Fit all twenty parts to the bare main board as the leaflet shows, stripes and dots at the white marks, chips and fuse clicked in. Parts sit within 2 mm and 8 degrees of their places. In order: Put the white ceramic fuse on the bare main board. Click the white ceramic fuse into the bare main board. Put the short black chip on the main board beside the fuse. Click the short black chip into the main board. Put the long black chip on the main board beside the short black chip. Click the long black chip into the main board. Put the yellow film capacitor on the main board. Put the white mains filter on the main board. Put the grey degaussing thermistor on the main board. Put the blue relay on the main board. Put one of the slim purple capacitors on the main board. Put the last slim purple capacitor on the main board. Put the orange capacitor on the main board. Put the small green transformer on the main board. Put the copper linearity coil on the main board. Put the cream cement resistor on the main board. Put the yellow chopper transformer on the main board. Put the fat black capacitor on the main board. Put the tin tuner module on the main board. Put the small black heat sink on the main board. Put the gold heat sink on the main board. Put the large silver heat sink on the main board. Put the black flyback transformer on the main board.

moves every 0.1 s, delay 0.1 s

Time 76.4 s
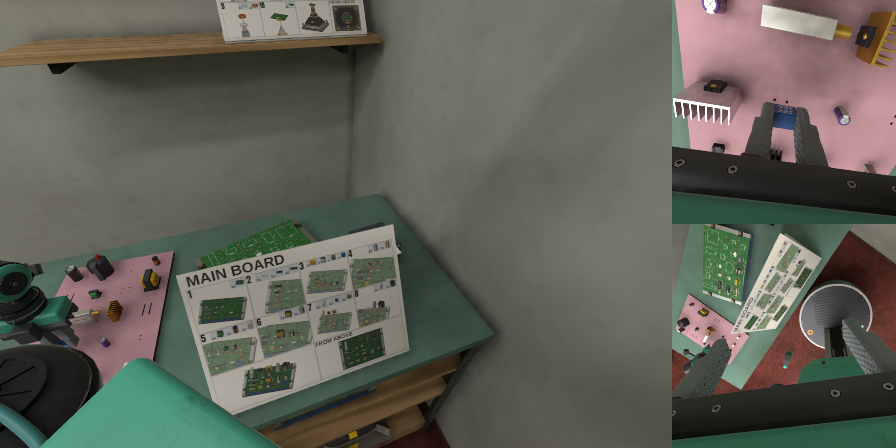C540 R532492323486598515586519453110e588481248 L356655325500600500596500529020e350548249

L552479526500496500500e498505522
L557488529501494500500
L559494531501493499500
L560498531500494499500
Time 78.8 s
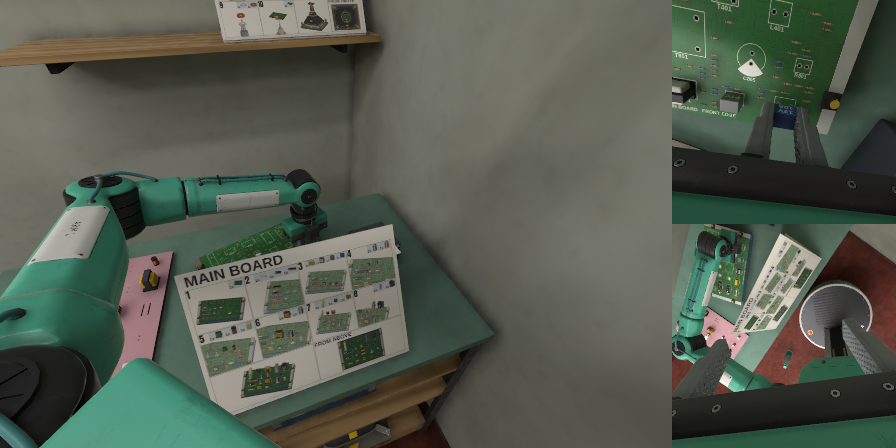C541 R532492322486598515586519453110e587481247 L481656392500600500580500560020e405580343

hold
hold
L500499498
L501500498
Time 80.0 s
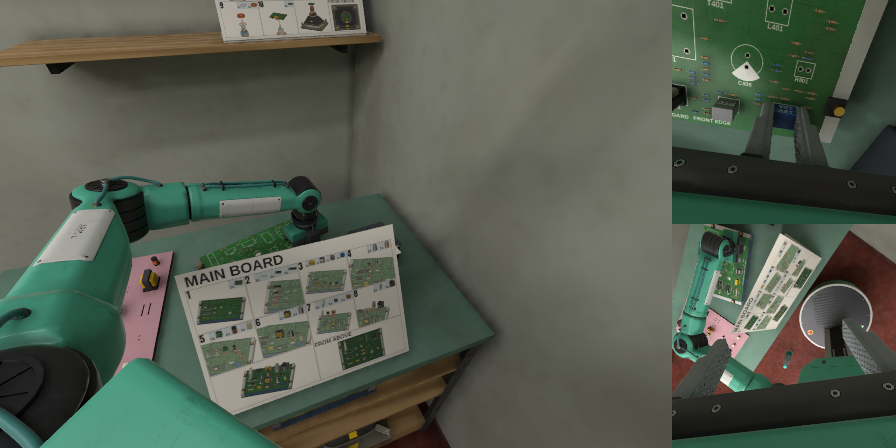C540 R532492322486598515586519453110e588481247 L481659392500600500580500560020e405582344

hold
L500501499500500500510
hold
hold
hold
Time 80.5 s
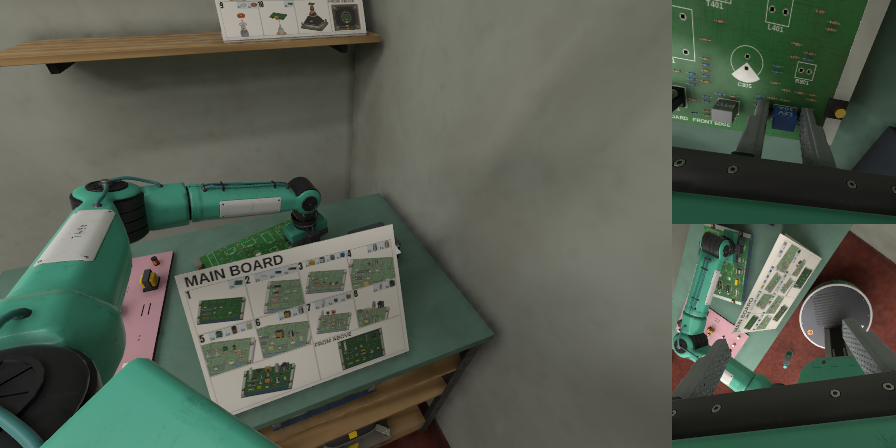C541 R532492322486598515586519453110e588481247 L481660392500600500580500560030e405582343

L501493498
L500484499
L495474498e495488500
L487467496
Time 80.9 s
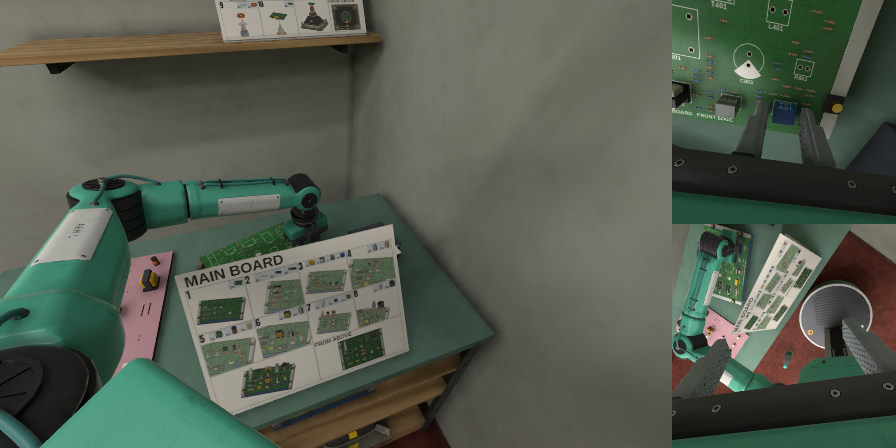C541 R532492322486598515586519453110e587481247 L480654392500600500580500560030e404579343

L472469493500499501497
L455479490500498501500
L442489487500498500500
L436496486500498500500
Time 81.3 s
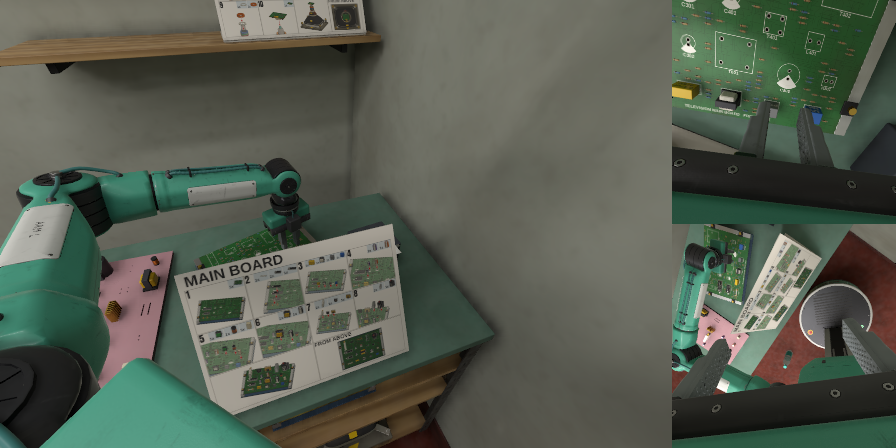C541 R532492322486598515586519453110e587481247 L463645388500600501579500561027e389574335

L435498486499498500500
L436499485499498500500
L436499485500498500500
L435499484500498501500
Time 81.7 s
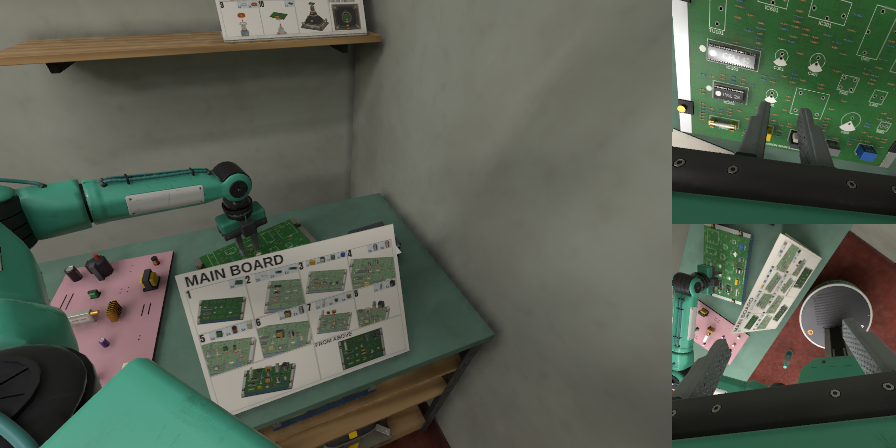C540 R532492322486598515586519453110e588481247 L436645383500600500577500564027e372570319

L436499482500498501500
L436498481500498500500
L437499479500498500500
L437499478500498500500
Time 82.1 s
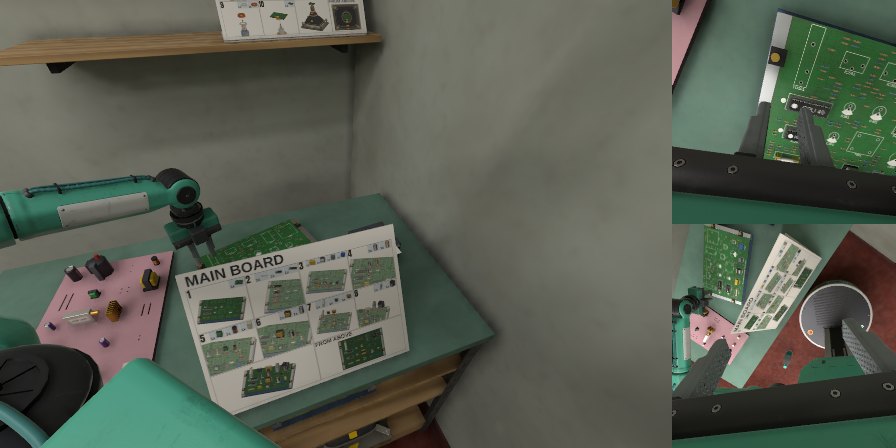C540 R532492322486598515586519453110e588481247 L409645375500600501575499566027e360564301

L438499476499498500500e482487460
L438498475500498500500e484489459
L439498473500498501500e487489460
L440499471500498501500e490487463
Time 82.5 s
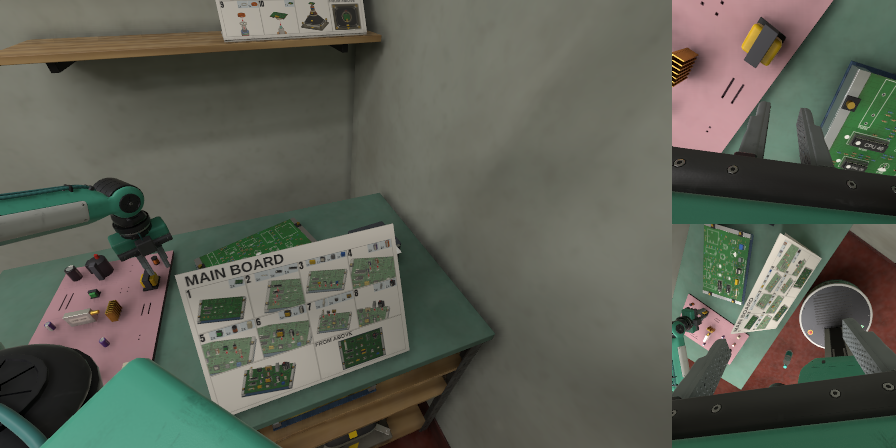C540 R532492322486598515586519453110e588481247 L383645365500600501573499568027e353558283

L441499469499498500500e492490464
L441499468500498500500
L441499468500497500500
L442501468500497501500
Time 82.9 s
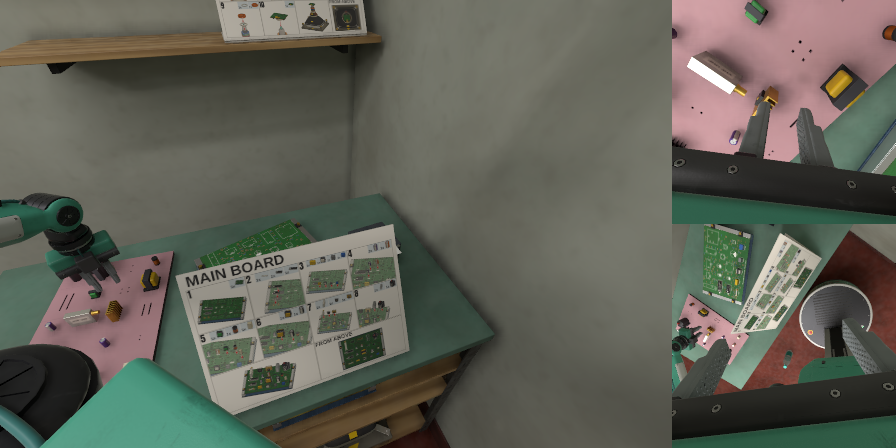C540 R532492323486598515586519453110e588481247 L358646352500600500571499570027e350553268

L445503470e498497476
L450508473500498500500e498503481
L458514477500498500500
L468520482
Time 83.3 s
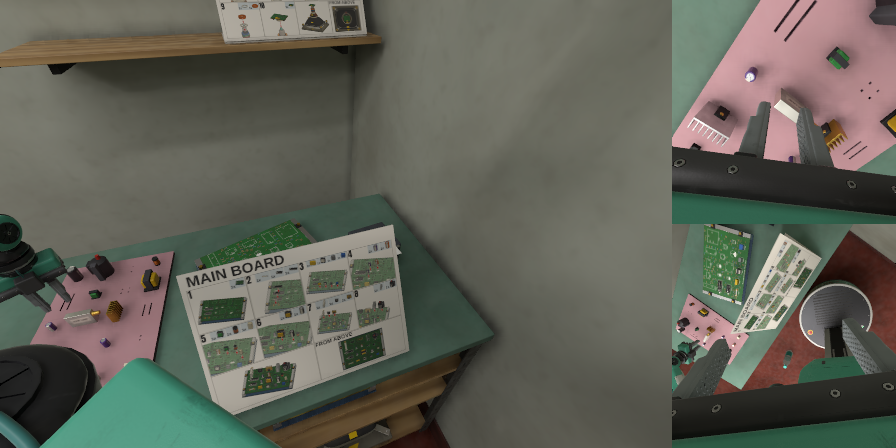C540 R532493323486598515586519453110e589481248 L336651340501600500569499573027e349554259

L480521488
L490518494
L497512497
L500505499
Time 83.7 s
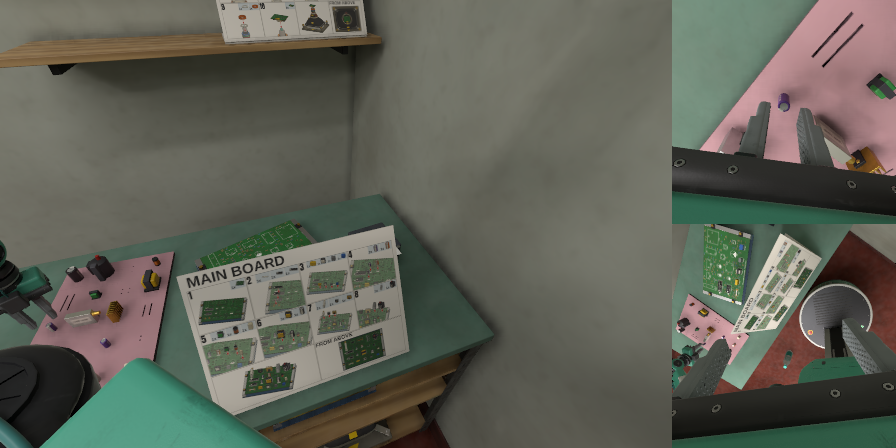C540 R532493323486598515586519453110e589481247 L332658338500600500569500573027e349555260

hold
hold
hold
L501504499
L501509499
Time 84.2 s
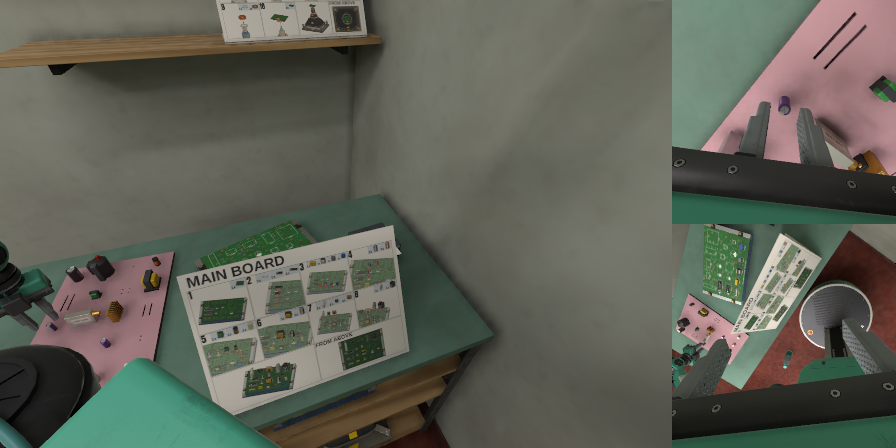C540 R532493323486598515586519453110e589481248 L332659338500600500569500573027e349556261

L501511499
L500510499
L500507499
L501503499
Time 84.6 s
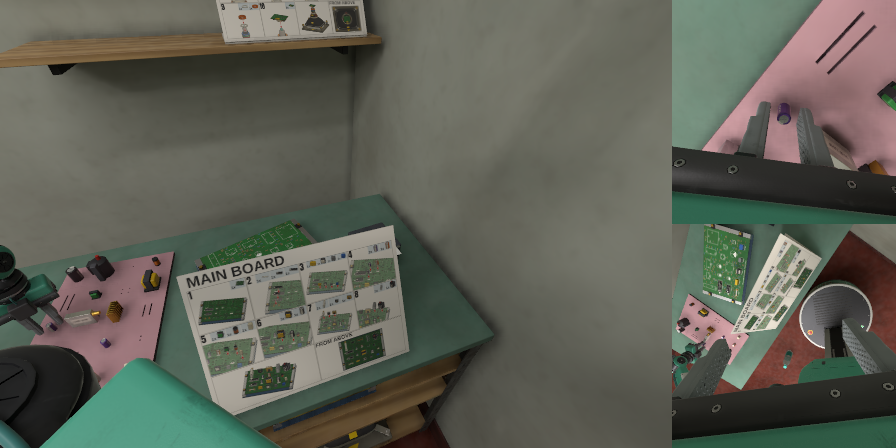C540 R532493323486598515586519453110e589481247 L332664338500600500569500573027e349557263

hold
hold
L500499499500500500473
hold
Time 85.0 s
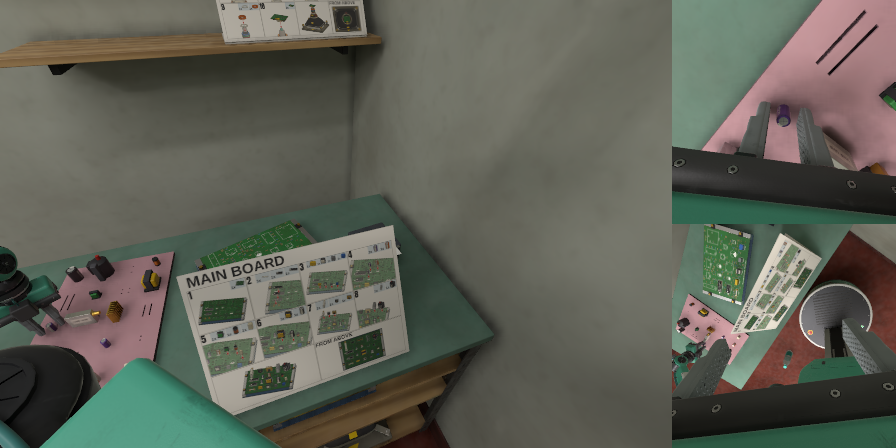C540 R532493323486598515586519453110e589481247 L332664338500600500569500573014e349557264

hold
hold
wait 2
L500493499
L501486499
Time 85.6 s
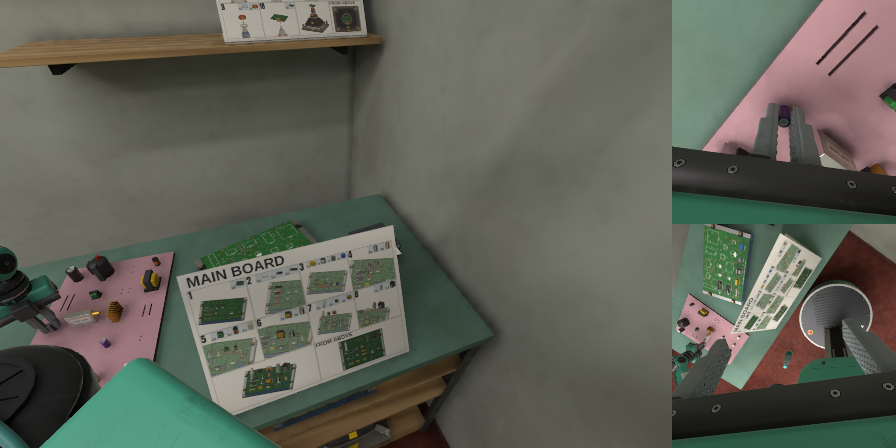C540 R532493323486598515586519453110e589481247 L332664338500600500569500573012e349557263

L502479499
L505474500
L516467504e500495492
L530464510e501493494
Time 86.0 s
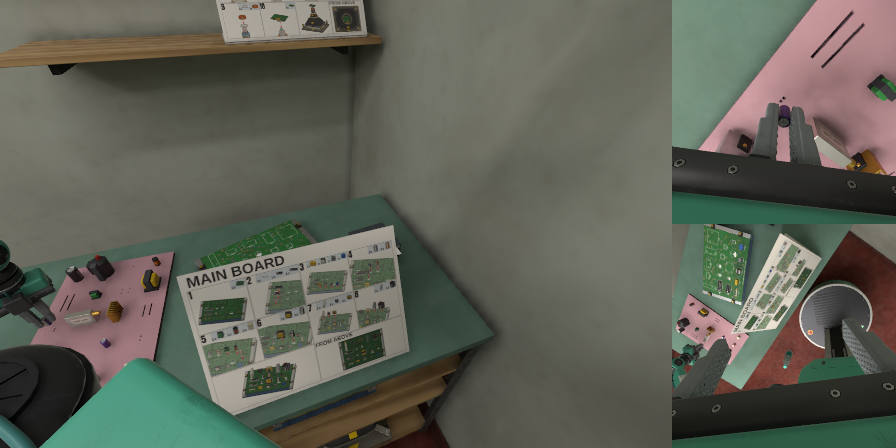C540 R532493323486598515586519453110e589481247 L333655339500600500569500573012e349554259

L544470516500497500500e501495503
L554479519500494500500e501497514
L560488522500493500500e501501521
L561495522500493500500e501506525
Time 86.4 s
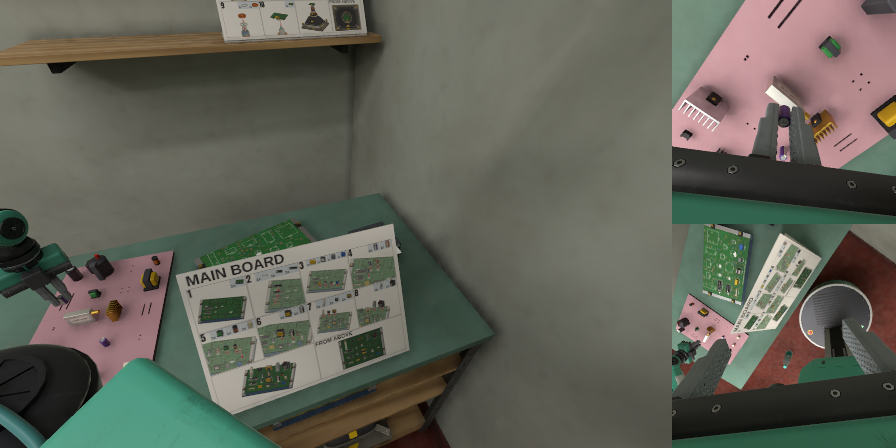C540 R532492323486598515586519453110e588481248 L352644346499600500565500576012e350551263

L561498522500494499500
L561499522501494499500
L561499521500494500500
L561499522500494500500
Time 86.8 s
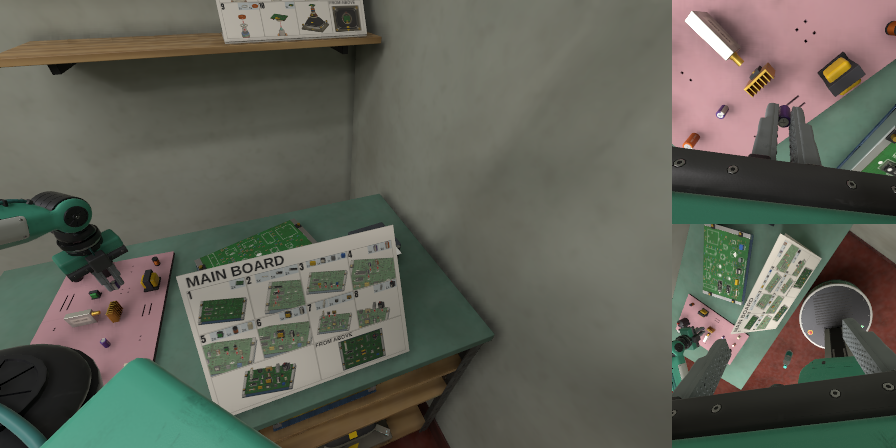C540 R532492323486598515586519453110e589481247 L380644357499600500556500583012e351555276

L561499522501495499500
L561499522501495499500
L561498521500494500500
L561499521500494500500
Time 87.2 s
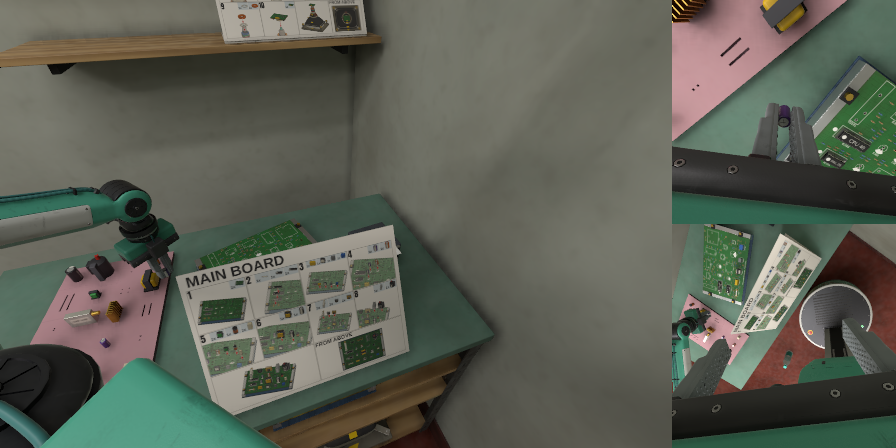C540 R532492322486598515586519453110e588481247 L402644366500600500551500586012e356561294

L560501521501493500500
L558503521501493500500
L553507518500494500500
L546511516500496499500
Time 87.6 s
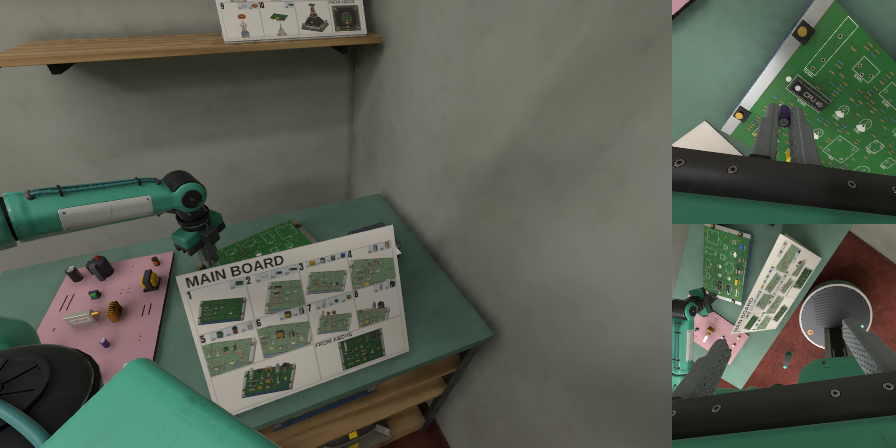C540 R532492322486598515586519453110e588481247 L427645375500600500542500591012e367568312

L535517512
L526521508
L515520504501500500500
L506515501
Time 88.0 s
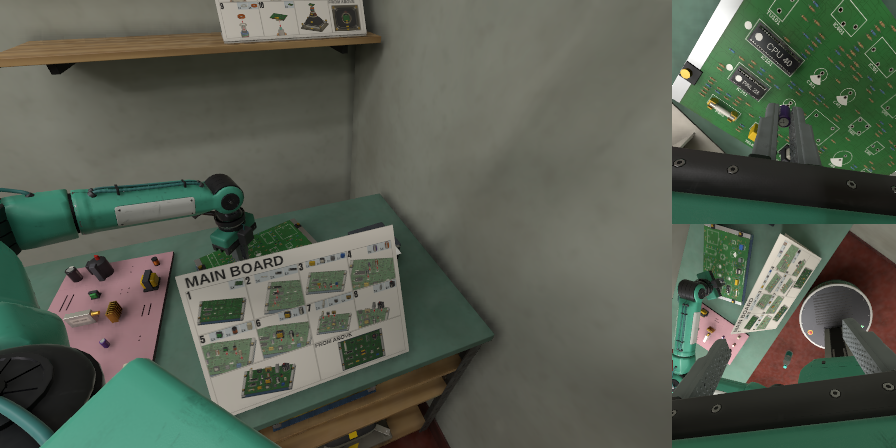C541 R532492322486598515586519453110e588481247 L440653380500600499539500592012e374573321

L501508499
hold
hold
hold
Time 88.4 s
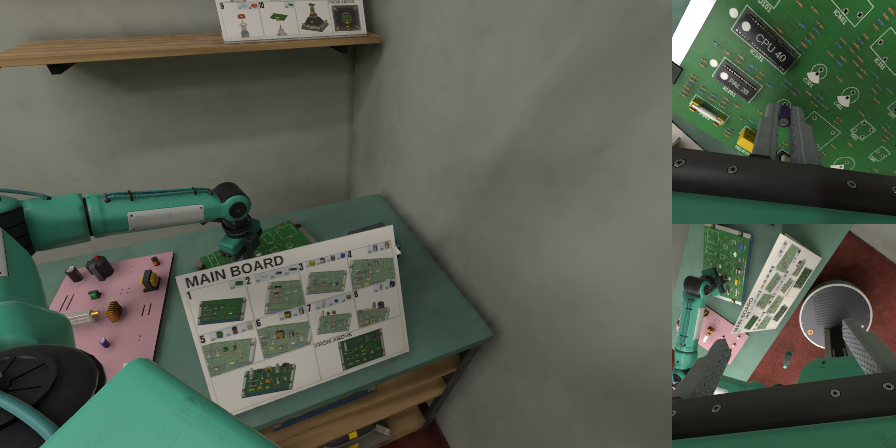C540 R532492322486598515586519453110e588481247 L441656380500600500539500592012e375574322

L500499499
L500500499
L500501498
L501502498
L501504499e503498504
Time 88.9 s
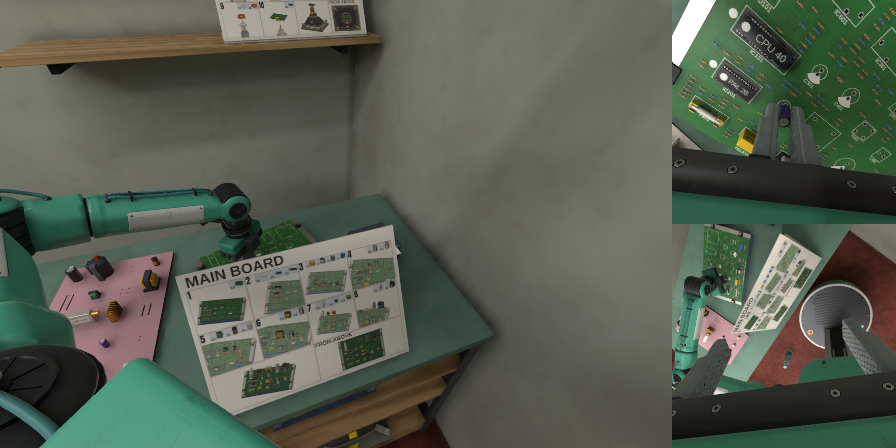C540 R532492322486598515586519453110e588481247 L441657380500600500539500592012e375574322

L500504499e503498504
L500503499e502501502
L500504498
hold
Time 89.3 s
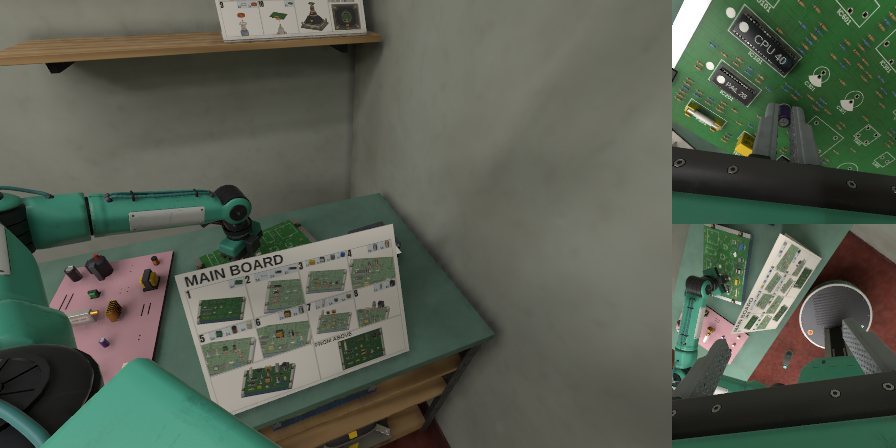C540 R532492322486598515586519453110e588481247 L441659380500600500539500592012e375574323

hold
hold
L500501499500500500510
hold
hold
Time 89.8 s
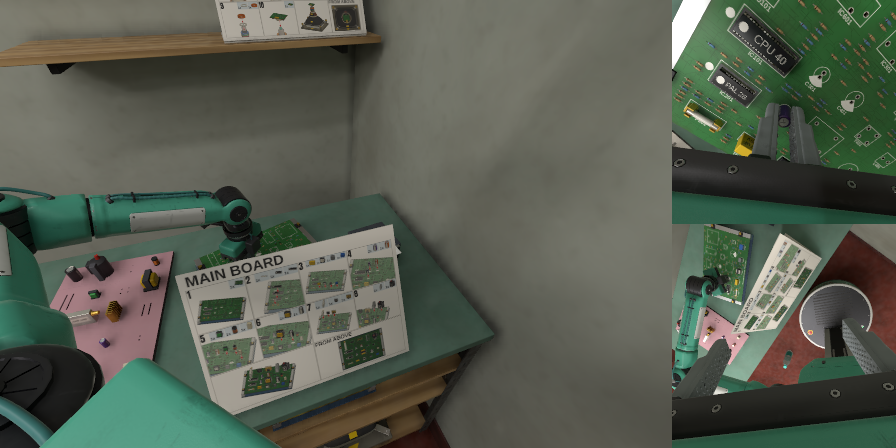C540 R532492322486598515586519453110e588481247 L441659380500600500539500592022e375574323

hold
L501497498
L501489498
L500480499
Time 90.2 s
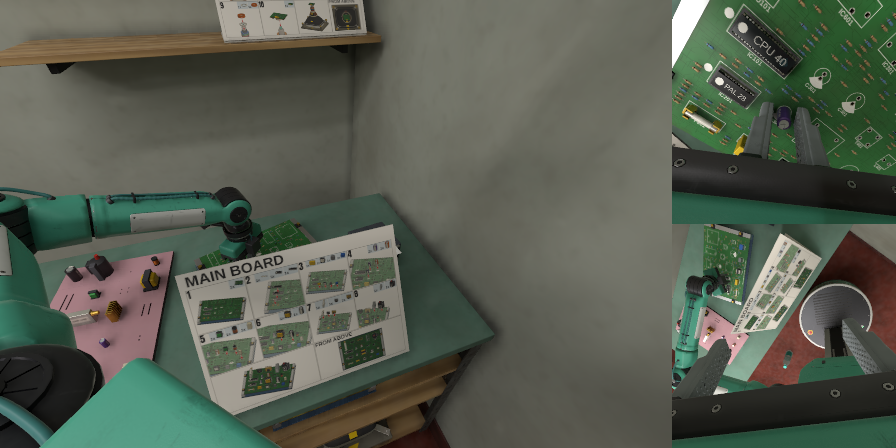C540 R532492322486598515586519453110e588481247 L441659380500600500539500592022e375573322

L496475496
L489476491500500500505
L476484482500499500500
L463492473500497501500
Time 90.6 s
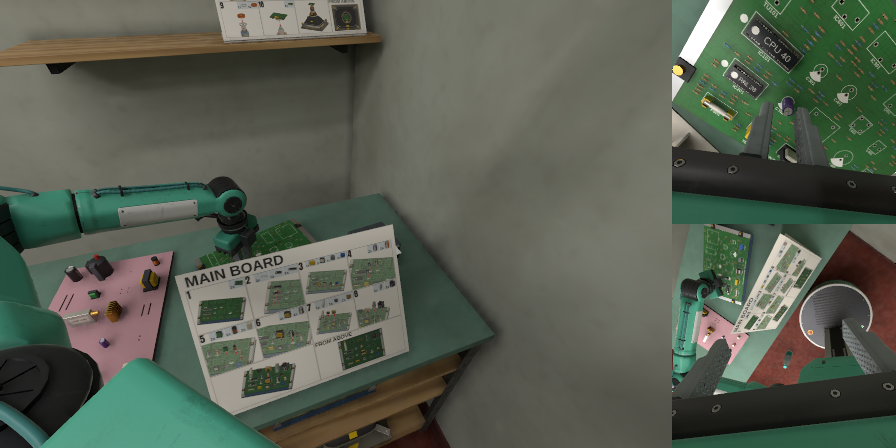C541 R532492322486598515586519453110e588481247 L438650378500600500539499592027e370570317

L453497465500496500500
L448498461500496500500
L447499460499496500500
L447499460499496500500e476480447
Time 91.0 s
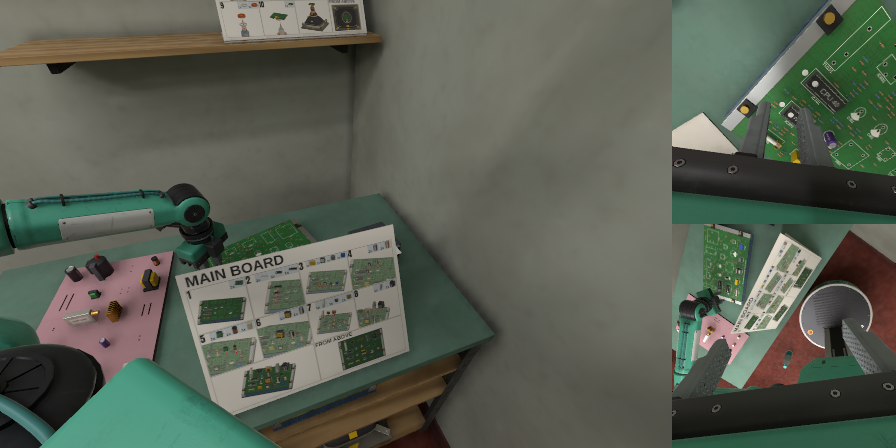C540 R532492322486598515586519453110e588481247 L418649364500600501534499594027e358562297

L447499461500496500500
L447499461500497500500
L447500460499497500500
L447500461500496500500e493481450
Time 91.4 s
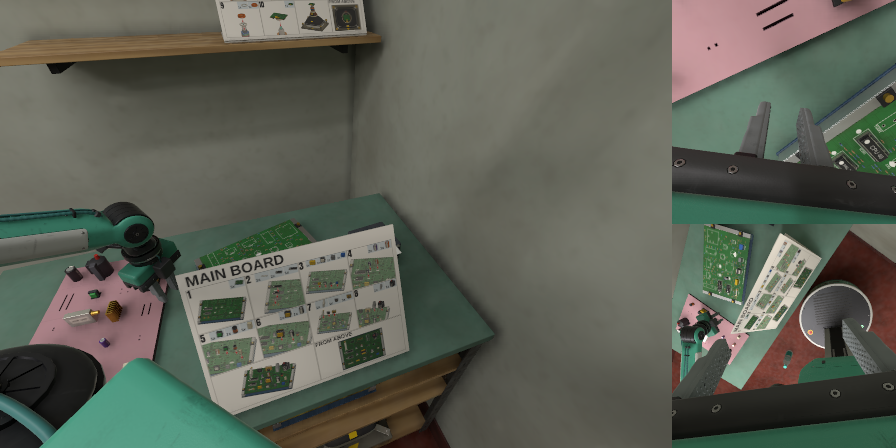C540 R532492322486598515586519453110e588481247 L396649348500600500530499596027e351552274

L450503463500495501500e496485456
L456506466500496501500e499488465
L464511472499498500500e500491476
L471514478e500497484
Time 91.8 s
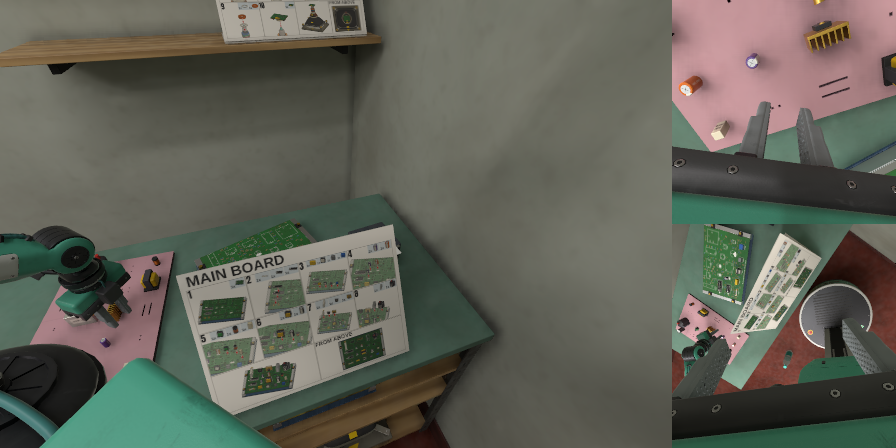C540 R532492323486598515586519453110e588481248 L376651333500600501524500597027e350547258

L483515487e500500496
L493514494
L499508498
L500502498
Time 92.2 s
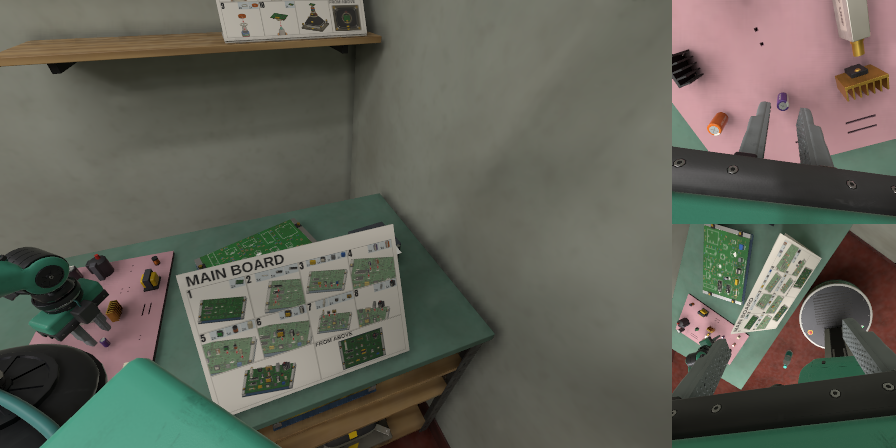C540 R532492323486598515586519453110e588481248 L370658329500600500524500597027e350547258

hold
hold
L500504499
L500510499
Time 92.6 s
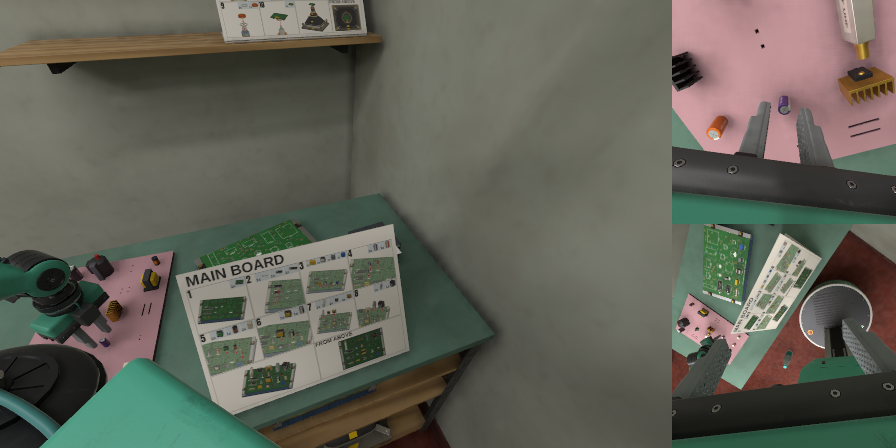C540 R532492323486598515586519453110e588481248 L370658329500600500524500597027e350547258

L500512499
L500510499
L501506499
L501503498
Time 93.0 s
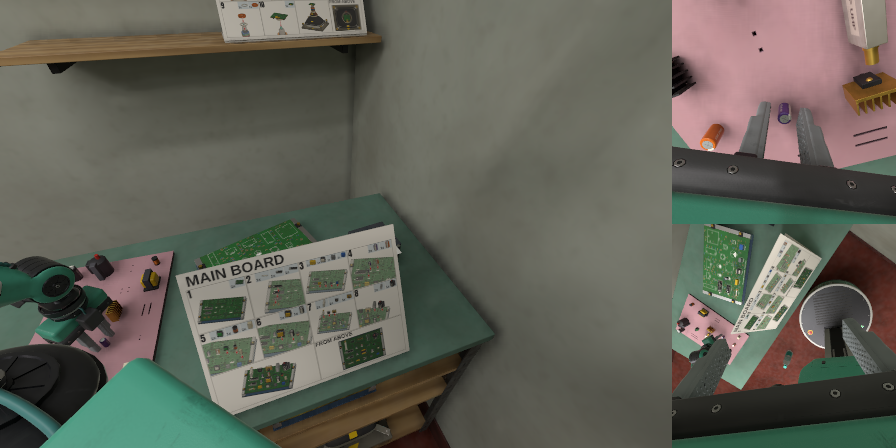C540 R532492323486598515586519453110e588481247 L370663328500600500524500597027e350548261

hold
hold
L500499499500500500474
hold
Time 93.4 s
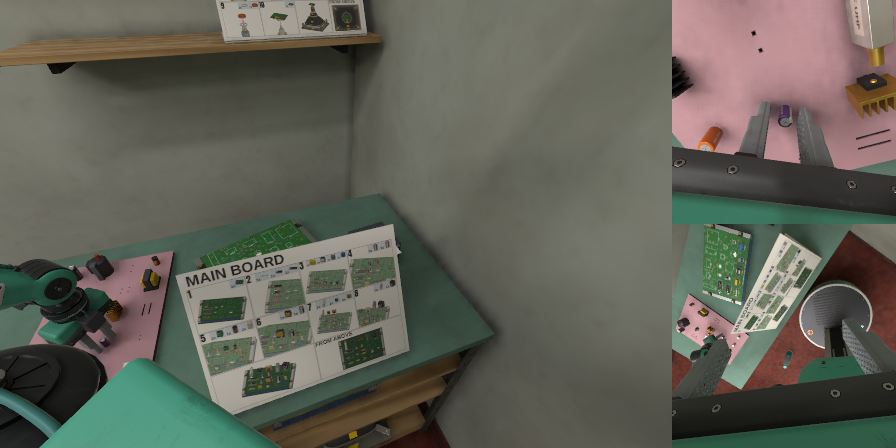C540 R532492323486598515586519453110e588481248 L370664328500600500524500597027e350548261

hold
L501499499
hold
hold
hold
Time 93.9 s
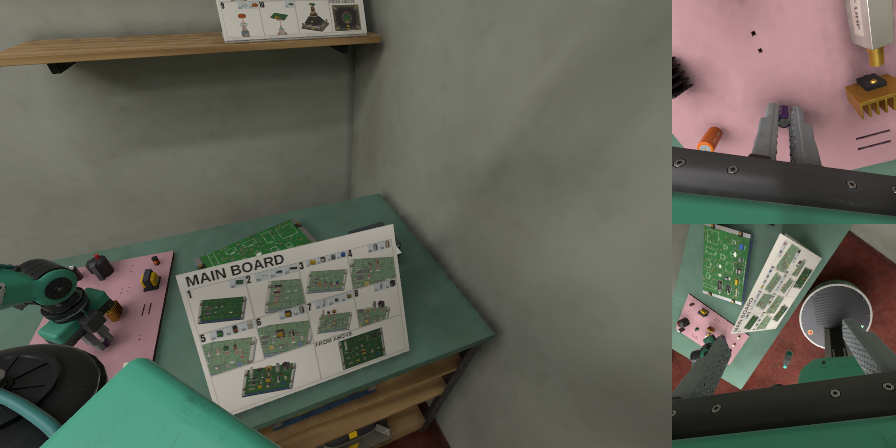C540 R532492323486598515586519453110e588481248 L370664328500600500524500597012e350548261

L500493499
L501486500
L503480502
L508476506e500499494
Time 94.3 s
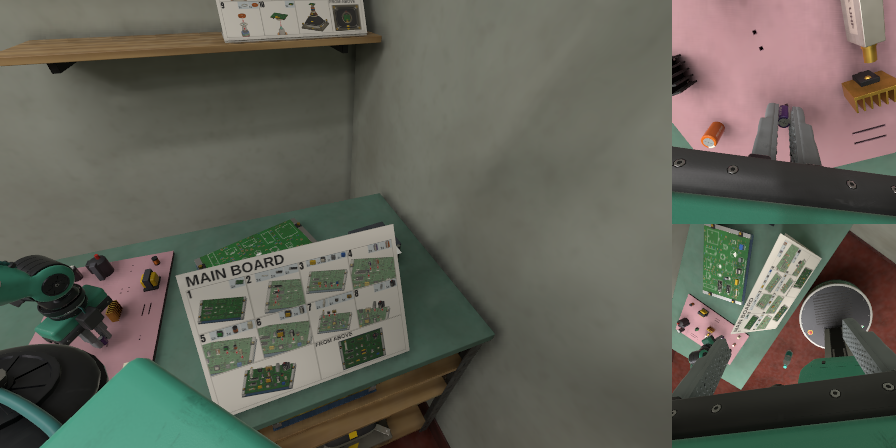C540 R532492323486598515586519453110e588481248 L370659329500600500524500597012e350547259

L519476516501501500500e500504505
L528478526500505500500e499508516
L527485525500519500500
L521492519500534500500
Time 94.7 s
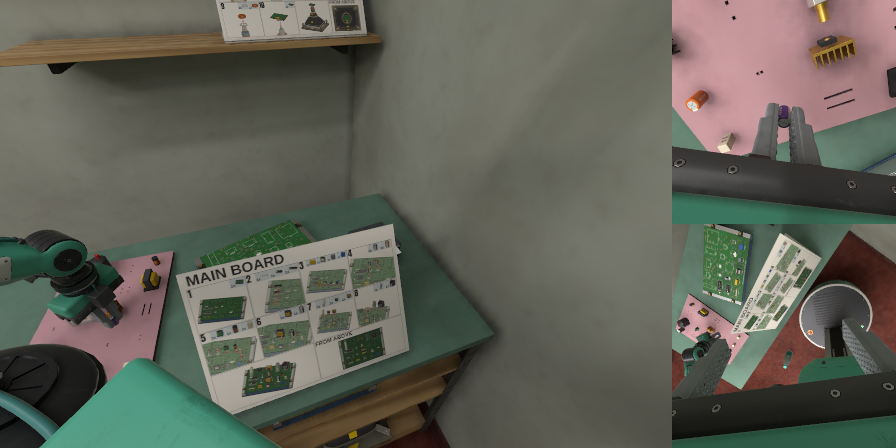C540 R532492323486598515586519453110e588481248 L379651338500600500535500594012e350549264

L519496516500542500500
L520496517500544500500
L525497522500544500500e502512526
L529498526500543500500
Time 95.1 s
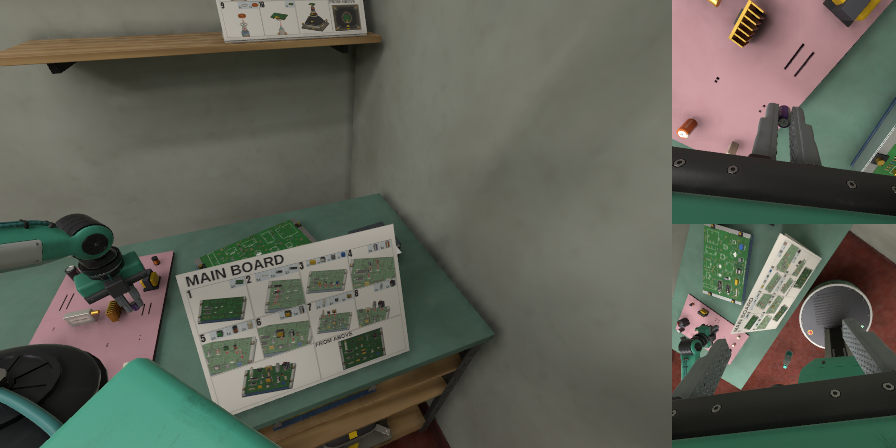C540 R532492323486598515586519453110e588481248 L388649346500600500583500555012e351552273

L533499530500543500500
L535499531500544500500
L536499533501544500500
L536499533501544500500
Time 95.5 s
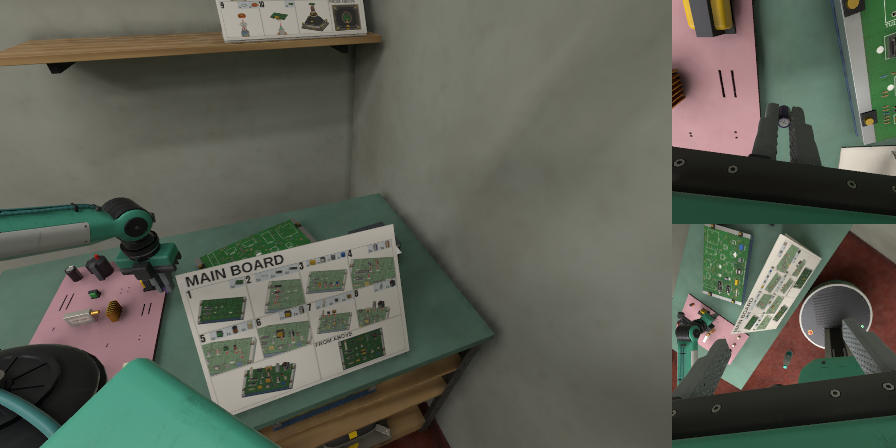C540 R532492323486598515586519453110e588481247 L402649359500600500600500495012e355558289

L536499532501543500500
L535498531500544500500
L532498529500544501500
L529499526500544500500
